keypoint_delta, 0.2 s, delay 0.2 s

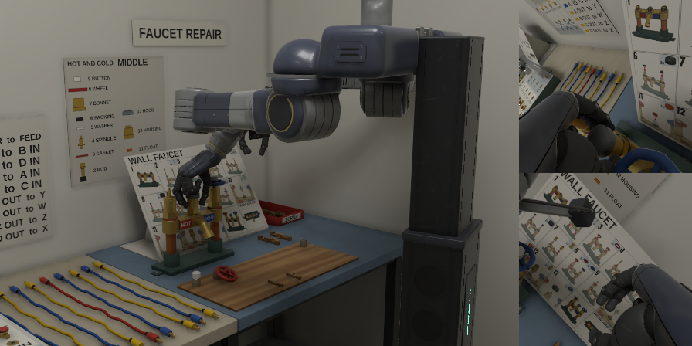R -15 288 1710, 0 100 0, -88 0 47, 30, tips 15 24 124, 24 69 125, 7 69 125, -10 40 66, -22 39 60. L -171 394 1544, -1 100 0, 95 1 30, 28, tips 15 -25 124, 24 -69 126, 6 -68 125, -10 -41 66, -21 -39 60. Base. Camera 1380, 0 20 98, 100 0 0

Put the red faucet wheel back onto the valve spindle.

R500500500496500502504500497t500500500i500499500m500500500r500500500l501500499 L500500500483501493519501506t501491498i500506499m500505499r500500499l499500499 B500500500
